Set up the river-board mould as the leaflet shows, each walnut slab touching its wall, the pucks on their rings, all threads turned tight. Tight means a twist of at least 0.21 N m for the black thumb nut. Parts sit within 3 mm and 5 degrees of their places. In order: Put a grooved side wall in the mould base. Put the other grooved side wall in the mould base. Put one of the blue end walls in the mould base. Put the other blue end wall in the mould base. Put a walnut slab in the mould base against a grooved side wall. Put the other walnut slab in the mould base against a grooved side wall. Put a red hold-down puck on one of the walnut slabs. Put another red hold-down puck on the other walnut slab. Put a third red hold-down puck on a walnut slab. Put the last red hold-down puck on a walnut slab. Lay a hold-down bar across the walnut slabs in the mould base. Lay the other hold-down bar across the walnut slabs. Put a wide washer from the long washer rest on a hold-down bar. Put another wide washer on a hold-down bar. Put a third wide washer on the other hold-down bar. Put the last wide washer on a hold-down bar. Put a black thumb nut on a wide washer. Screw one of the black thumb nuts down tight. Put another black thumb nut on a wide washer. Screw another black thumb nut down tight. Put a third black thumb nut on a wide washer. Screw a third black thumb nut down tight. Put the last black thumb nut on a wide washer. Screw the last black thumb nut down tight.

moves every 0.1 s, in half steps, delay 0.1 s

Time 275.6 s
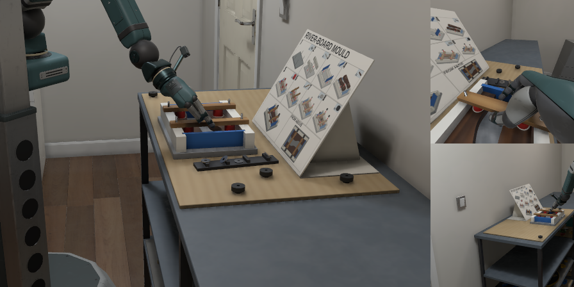C520 R501611619564576515521501402020t515522625i515571626m507544567e413506672

Rm499500504
Rm500500502
Rm500500502
hold
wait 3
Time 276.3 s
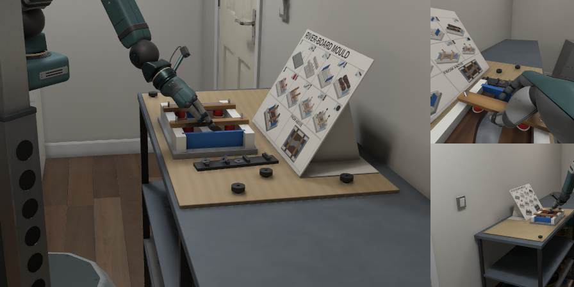C520 R501611619564576515521501402020t515522625i515572625m506543574e413506672

hold
R500488500
R500470500
R500456500
R500452500
R500464500
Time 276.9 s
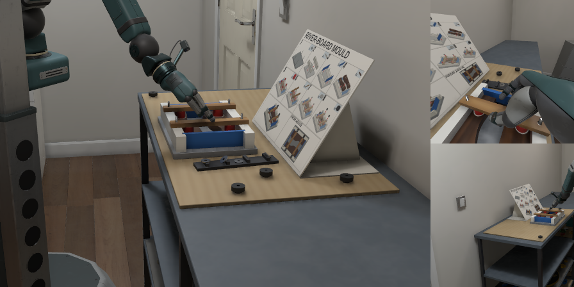C520 R501606618564576515521501402020t515522625i515572625m506543574e410503674

R500482500
hold
hold
hold
